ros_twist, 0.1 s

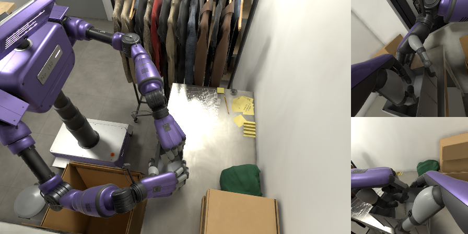R 879 -387 139, -2 76 -64, 100 3 0, 150, tips 25 -7 219, 36 169 220, 6 169 220, -22 169 214, -49 179 180. L 881 -336 124, 14 -21 -97, -55 79 -25, 0, tips 29 -64 195, 31 -99 198, 11 -78 111, -18 -74 99, -39 -73 90. Camera 996 -789 1287, -9 52 -85, 99 16 -1

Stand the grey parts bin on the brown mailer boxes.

right_twist: {linear: {x: 0.000, y: 0.000, z: 0.000}, angular: {x: 0.00, y: 0.00, z: 0.00}}
right_gripper: {position: 0.136}
right_thumb: {thumb_x: 0.000, thumb_y: 0.000, thumb_z: 0.000}
right_index: {index_x: 0.000, index_y: 0.000, index_z: 0.000}
right_middle: {middle_x: 0.000, middle_y: 0.000, middle_z: 0.000}
right_ring: {ring_x: 0.000, ring_y: 0.000, ring_z: 0.000}
right_little: {little_x: 0.000, little_y: 0.000, little_z: 0.000}
left_twist: {linear: {x: 0.000, y: 0.000, z: 0.000}, angular: {x: 0.00, y: 0.00, z: 0.00}}
left_gripper: {position: 0.005}
left_thumb: {thumb_x: 0.000, thumb_y: 0.000, thumb_z: 0.000}
left_index: {index_x: 0.000, index_y: 0.000, index_z: 0.000}
left_middle: {middle_x: 0.000, middle_y: 0.013, middle_z: 0.016}
left_ring: {ring_x: 0.006, ring_y: 0.034, ring_z: 0.023}
left_little: {little_x: 0.009, little_y: 0.024, little_z: 0.036}
